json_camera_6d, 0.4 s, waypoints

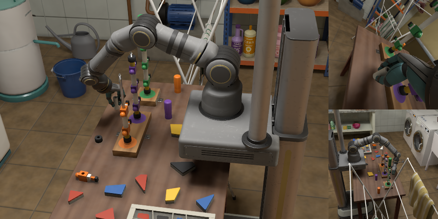R -191 -25 1791, 1 79 61, 75 -41 51, 12, tips 13 27 104, 20 51 105, 6 51 105. Base. Camera 1069, -4 -81 -58
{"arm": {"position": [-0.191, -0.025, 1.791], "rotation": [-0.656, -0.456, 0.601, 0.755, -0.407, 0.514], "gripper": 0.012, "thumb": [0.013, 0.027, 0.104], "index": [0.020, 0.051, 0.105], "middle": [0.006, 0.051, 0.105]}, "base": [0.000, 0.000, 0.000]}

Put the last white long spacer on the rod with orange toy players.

{"arm": {"position": [-0.198, -0.098, 1.767], "rotation": [-0.868, -0.300, 0.396, 0.497, -0.520, 0.695], "gripper": 0.000, "thumb": [0.014, 0.036, 0.102], "index": [0.019, 0.046, 0.103], "middle": [0.005, 0.047, 0.104]}, "base": [0.000, 0.000, 0.000]}
